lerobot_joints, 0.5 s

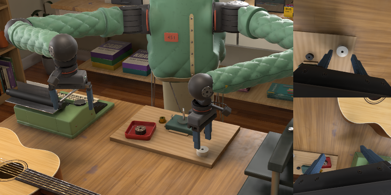R joints 103 49 -91 93 -81 99 -135, 833 -306 232, 0 0 -100, 0 -100 0, 110. L joints 94 38 -94 101 92 -87 123, 789 118 71, 0 0 -100, 86 -50 0, 59. Torso joints 485. Camera 2103 183 949, -87 -16 -47, -15 99 -7
{"right_j1.pos": 103.5, "right_j2.pos": 48.6, "right_j3.pos": -90.6, "right_j4.pos": 92.5, "right_j5.pos": -81.0, "right_j6.pos": 98.8, "right_j7.pos": -135.5, "right_grip.pos": 100, "left_j1.pos": 94.2, "left_j2.pos": 38.1, "left_j3.pos": -94.2, "left_j4.pos": 101.1, "left_j5.pos": 92.4, "left_j6.pos": -87.4, "left_j7.pos": 122.6, "left_grip.pos": 53, "t1.pos": 485.1}

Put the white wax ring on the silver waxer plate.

{"right_j1.pos": 103.5, "right_j2.pos": 48.6, "right_j3.pos": -90.6, "right_j4.pos": 92.5, "right_j5.pos": -81.0, "right_j6.pos": 98.8, "right_j7.pos": -135.5, "right_grip.pos": 100, "left_j1.pos": 91.8, "left_j2.pos": 37.9, "left_j3.pos": -94.9, "left_j4.pos": 100.9, "left_j5.pos": 90.2, "left_j6.pos": -85.7, "left_j7.pos": 122.7, "left_grip.pos": 53, "t1.pos": 485.1}
